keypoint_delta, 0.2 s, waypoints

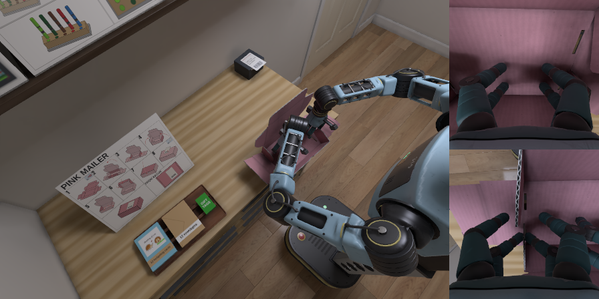R 312 928 554, 0 100 0, -77 1 -64, 45, tips 18 -31 131, 19 31 131, -19 7 128, -19 -7 129. L 185 954 475, -6 100 7, -76 0 -65, 54, tips 19 35 131, 19 -35 131, -19 -35 131, -19 35 131. Base. Camera 1774, -7 89 45, 100 8 0

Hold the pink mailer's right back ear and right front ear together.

R500501500501501498501500498t500500500i500500500m500486493r500515493 L500510498496499499503499505t500501500i500498501m500500500 B500500500
